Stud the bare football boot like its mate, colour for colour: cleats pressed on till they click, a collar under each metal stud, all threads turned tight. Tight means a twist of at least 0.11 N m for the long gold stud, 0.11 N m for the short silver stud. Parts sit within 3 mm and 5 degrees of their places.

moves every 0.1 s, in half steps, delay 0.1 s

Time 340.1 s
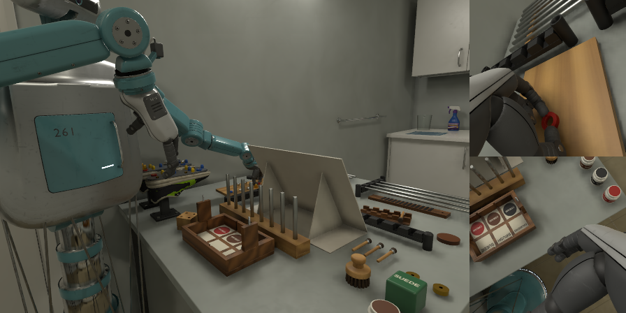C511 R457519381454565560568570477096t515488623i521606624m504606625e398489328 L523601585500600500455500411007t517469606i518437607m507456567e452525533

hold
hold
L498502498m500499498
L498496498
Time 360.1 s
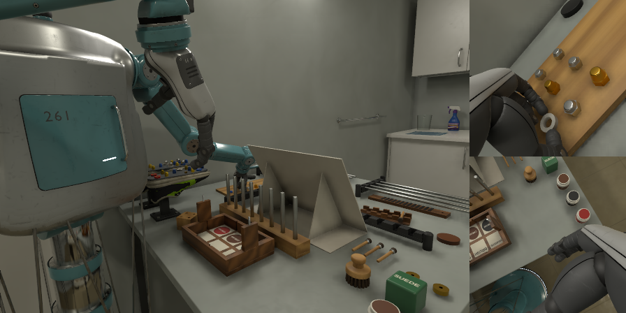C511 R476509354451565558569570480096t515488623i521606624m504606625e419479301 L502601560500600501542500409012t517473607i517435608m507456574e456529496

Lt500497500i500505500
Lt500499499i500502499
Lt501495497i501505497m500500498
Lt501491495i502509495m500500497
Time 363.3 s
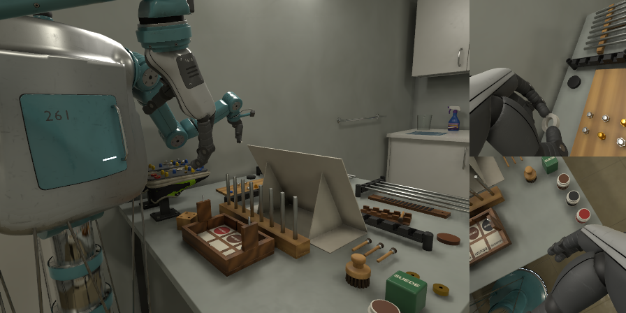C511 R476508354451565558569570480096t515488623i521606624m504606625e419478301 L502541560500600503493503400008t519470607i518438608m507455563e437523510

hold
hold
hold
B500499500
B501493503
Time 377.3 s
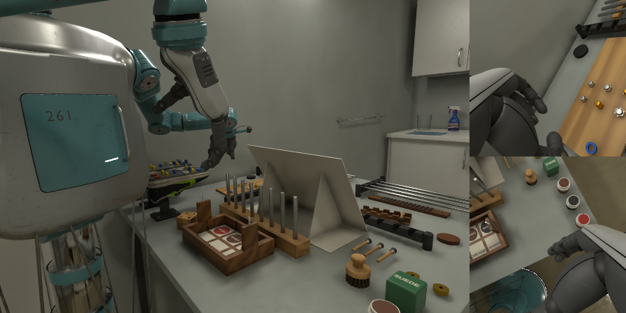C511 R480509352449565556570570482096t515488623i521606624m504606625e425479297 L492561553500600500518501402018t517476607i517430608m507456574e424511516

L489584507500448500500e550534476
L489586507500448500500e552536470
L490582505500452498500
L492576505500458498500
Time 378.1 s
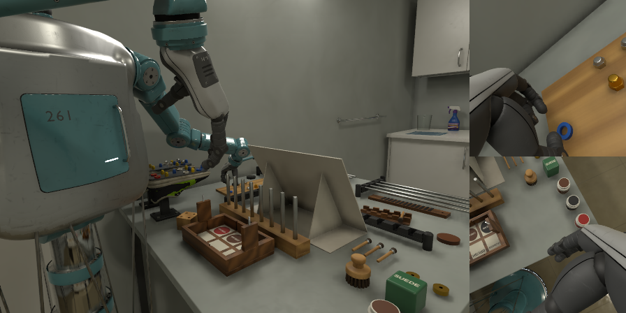C511 R480509353449565556570570482096t515488623i521606624m504606625e425479297 L488593554500600500571500429018t517476607i517430608m507456574e443522506

hold
hold
L500512500
L500526500
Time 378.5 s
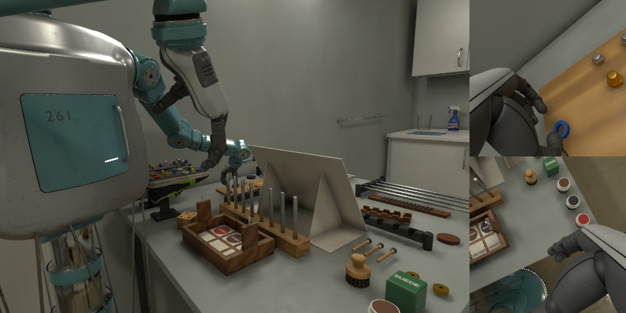C511 R480508352449565556570570482096t515488623i521606624m504606625e425479297 L488594555500600500571500429018t517476607i517430608m507456574e444522506

L500530498
L500524500
L500518500
L500514500
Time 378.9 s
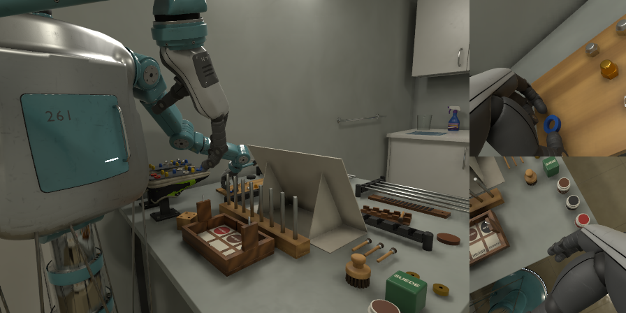C511 R480509352449565556570570482096t515488623i521606624m504606625e425479297 L488600554500600500571500429018t517476607i517430608m507456574e447524504

L500510500
L500508500
hold
L500506500500500500500
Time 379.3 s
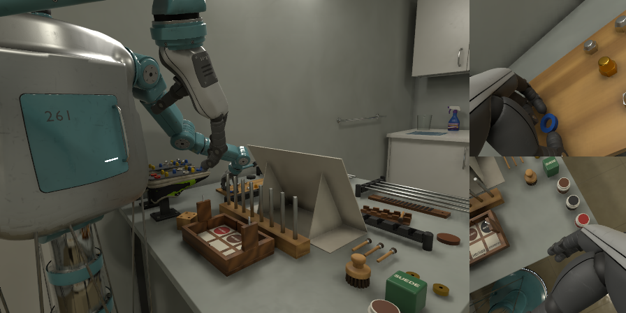C511 R480508352449565556570569482096t515488623i521606624m504606625e425479297 L488601554500600500571500429018t517476606i517430607m507456574e448524503

Lt500497500i500502501
Lt501495500i501504501
hold
Li501504501
L500506498i500504501
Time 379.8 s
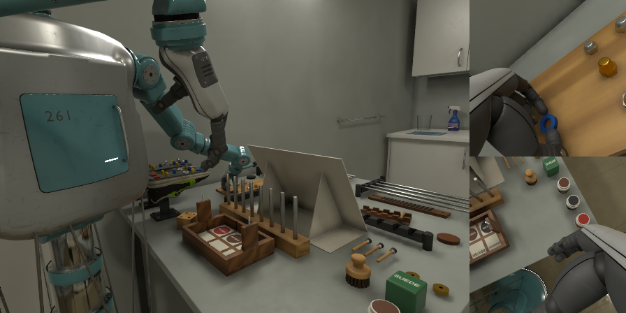C511 R480509352449565556570570482096t515488623i521606624m504606625e425479297 L488601555500600500571500430012t517472606i518434607m507456574e448524503

Lt500498500i500504500
Lt500498500i500504500
Lt500500499i500501500
Lt501496498i501505498m500500498
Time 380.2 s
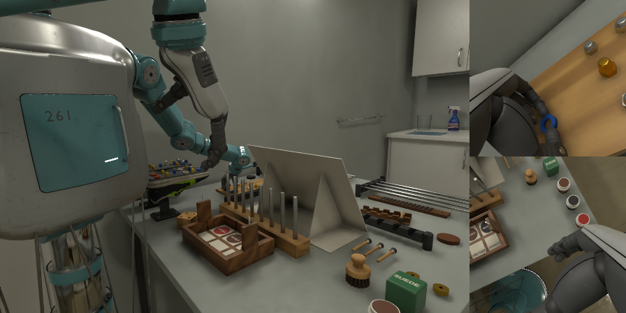C511 R480509352449565556570570482096t515488623i521606624m504606625e425479297 L488601555500600501571500429009t517471606i518437607m507456574e448524503

Lt501491496i501508496m500500497
Lt501490496i502509496m500500497
Lt501489496i502510496m500500497
Li502511496m500500497
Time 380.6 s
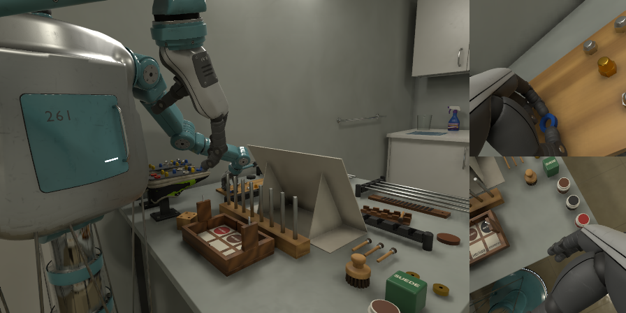C511 R480508352449565556570570482096t515488623i521606624m504606625e425479297 L488601555500600500571500429008t518470606i518437607m507456571e448524503

Lm500500497
Lm500500497
hold
Lm500500497
hold
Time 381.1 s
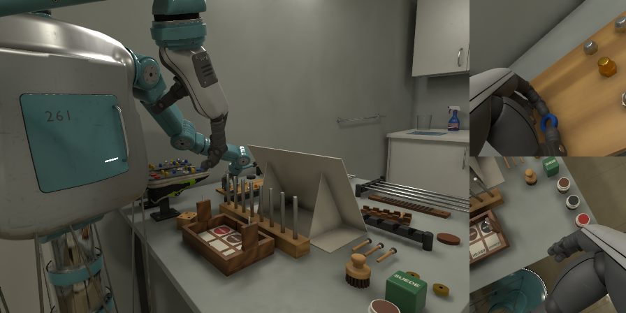C511 R480509352449565556570570482096t515488623i521606624m504606625e425479297 L488601555500600500571500429008t518469606i518437607m507456566e448524503

L500504498
L500500498m500499498
L498492500
L498484500
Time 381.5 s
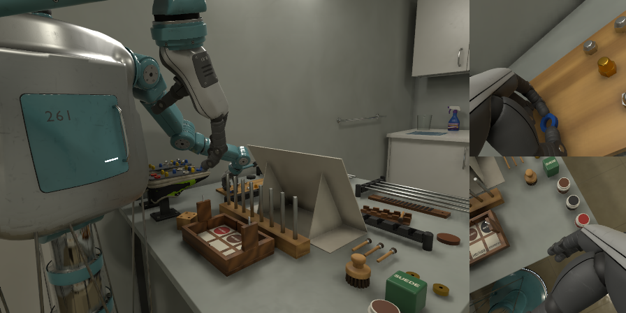C511 R480509352449565556570570482096t515488623i521606624m504606625e425479297 L488601554500600500571500429008t518469606i518437607m507456564e448524503

L500472500
L502460502
L503444508500508500500
L505430514500518502500
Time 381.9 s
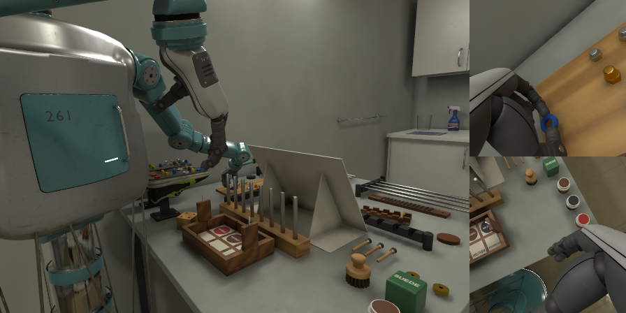C511 R480508352449565556570570482096t515488623i521606624m504606625e425479297 L488596554500600500571500429008t518470607i518438608m507455563e445523505

L505422518500528502500e461466537
L508420519500532500500
L508422519500536500500
L508424519502536500500
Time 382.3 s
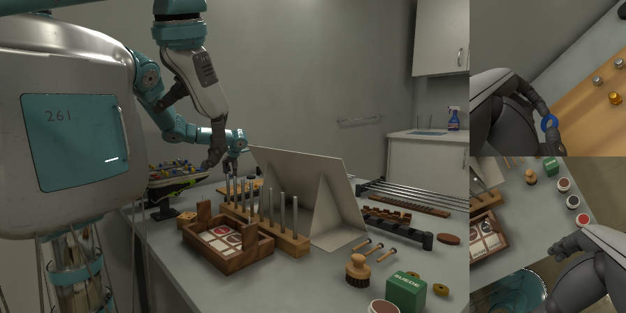C511 R480508353449565556570570482096t515488623i521606624m504606625e425478297 L489580558500600500557500418008t518470607i518438608m507455563e437517512

L508424519502536502500
L508424519500536502500
L508424519500536500500
L508424519502536500500e470462521
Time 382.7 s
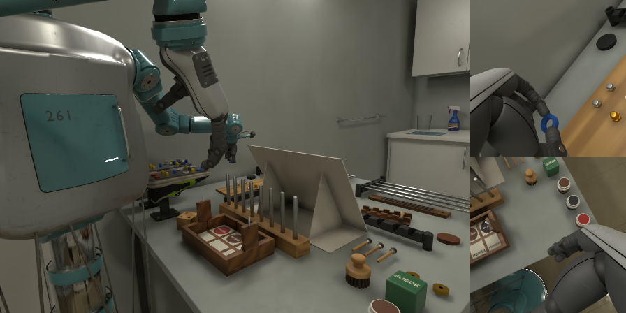C511 R480509352449565556570570482096t515488623i521606624m504606625e425479297 L491564562499600501534501406008t518470607i518438608m507455563e429510517

L508424519502534500500e475468516
L508424519500532500500e485484507
L508434521500524500500e492490505
L508450521500514500500e504492504
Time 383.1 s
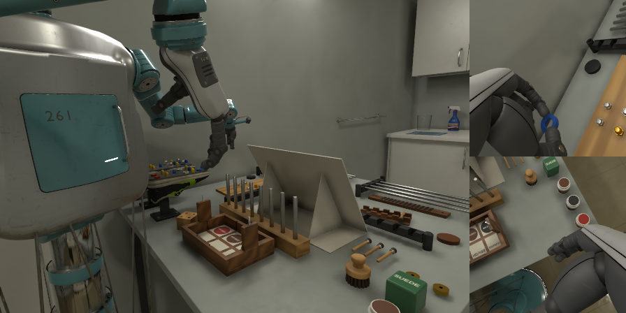C511 R480508352449565556570570482096t515488623i521606624m504606625e425479297 L493548566500600502509502400008t518470607i518438608m507455563e424504520

L507468515500506500500e508498501
L503486508e506502500
hold
hold
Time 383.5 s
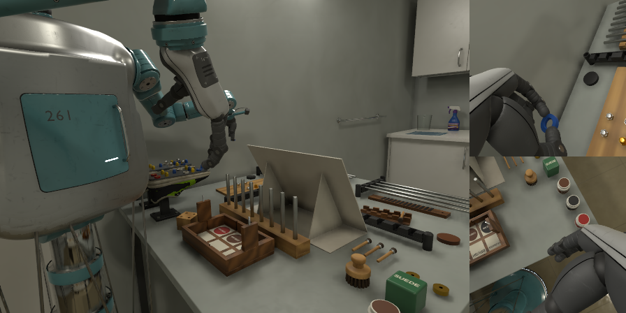C511 R480509353449565556570570482096t515488623i521606624m504606625e425479297 L494540569500600502503502400008t518470607i518438608m507455563e425503521

hold
B500497501
B500487504
B501474509
B501461514
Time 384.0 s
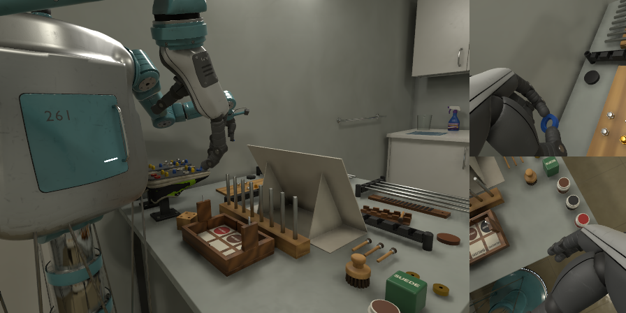C511 R480509352449566555570570482096t515488623i521606624m504606625e424479295 L492541569500600502503502400008t518470607i518438608m507455563e423503519

B502450518
B502443520
B502440522
B502439522
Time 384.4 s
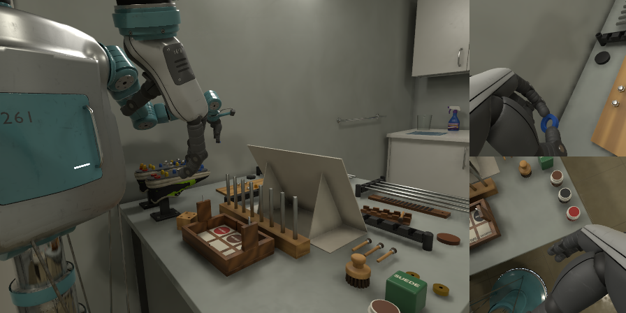C511 R473508338446565553570570486096t515488623i521606624m504606625e420478279 L474540555500600502508502400008t518470607i518438608m507455563e408503502

B502442521
B502448518
B501457515
B501468512
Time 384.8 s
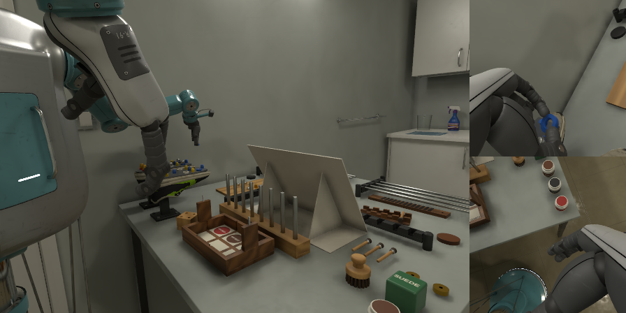C511 R465508320443565549571569491096t515488623i521606624m504606625e417478258 L452540536500600502515502401008t518470607i518438608m507455563e390503480

B501481507
hold
hold
hold
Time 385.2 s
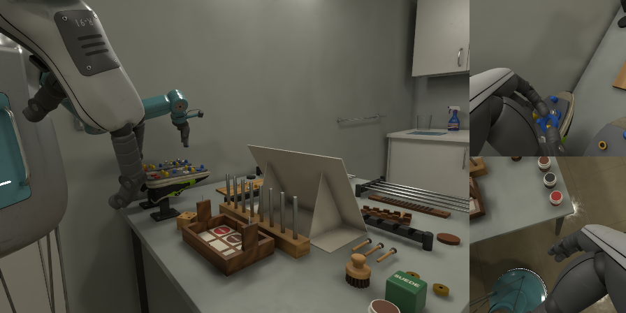C511 R463508313442565548572569492096t515488623i521606624m504606625e416479250 L445540529500600502517502401008t518470607i518438608m507455563e384503472

hold
hold
hold
hold
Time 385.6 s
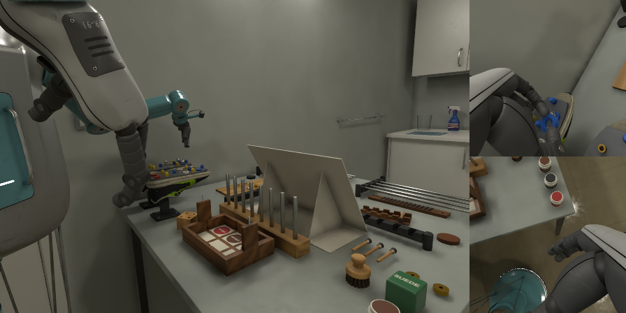C511 R463509314442565548571570492096t515488623i521606624m504606625e416479251 L445540530500600502517502401008t518470607i518438608m507455563e384503472

L509516493
L519530482498498500500
L526544476
L526552478498496500500
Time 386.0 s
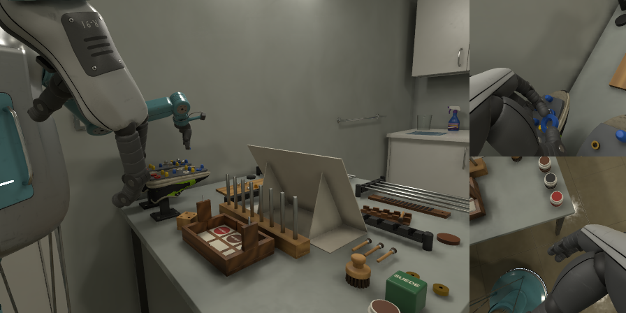C511 R463508314442565548571570492096t515488623i521606624m504606625e416479251 L447543528500600501517501402008t518470607i518438608m507455563e385504472

L517554485
L507546493498498498500
L502526498
hold
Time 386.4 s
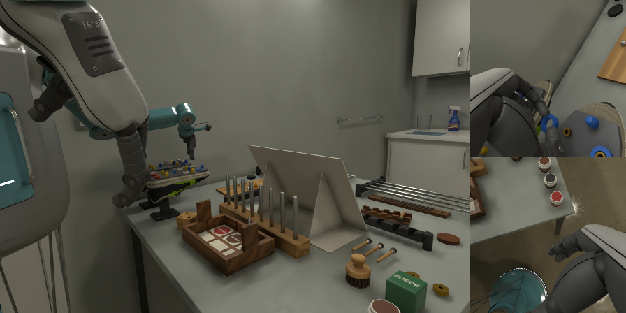C511 R463509314442565548571570492096t515488623i521606624m504606625e416479251 L451554525500600500519500402008t518470607i518438608m507455563e388508470

L500500500
hold
hold
L500516500
L502532500e502504498
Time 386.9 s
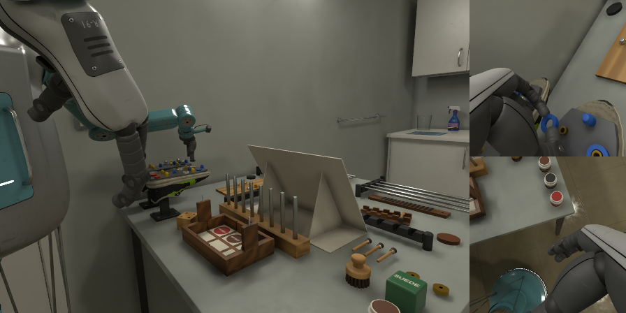C511 R463508314442565548571570492096t515488623i521606624m504606625e416479251 L451555525500600500519500402008t518470607i518438608m507455563e389509470

L502532500
L500520500
L500514500
L500510500
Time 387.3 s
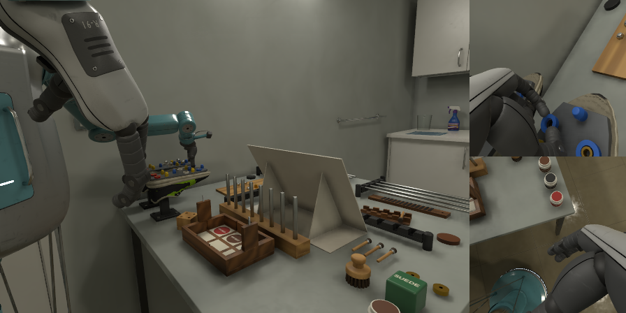C511 R463509314442565548571570492096t515488623i521606624m504606625e416479251 L451561525500600500519500402008t518470607i518438608m507455563e389510469

L500508500
L500506500
L500506500
L500506500
